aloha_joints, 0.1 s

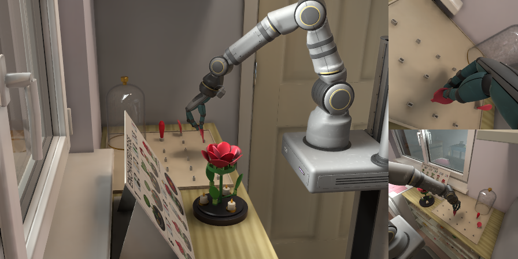R joints -3 14 -24 119 15 24 -21, 451 -127 120, -20 -1 -98, 96 -21 -20, 0, tips 13 35 105, 18 45 106, 3 46 105. Torso joints 586. Base. Camera 671 1375 711, -13 -92 -37, -99 13 1
[-0.052, 0.236, -0.421, 2.075, 0.265, 0.412, -0.362, 0.00, 0.013, 0.035, 0.105, 0.018, 0.045, 0.106, 0.003, 0.046, 0.105, 0.586, 0.000, 0.000, 0.000]

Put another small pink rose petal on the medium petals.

[-0.556, 0.230, -0.684, 2.008, -0.197, 0.581, 0.551, 0.00, 0.014, 0.044, 0.102, 0.017, 0.037, 0.103, 0.004, 0.043, 0.103, 0.586, 0.000, 0.000, 0.000]
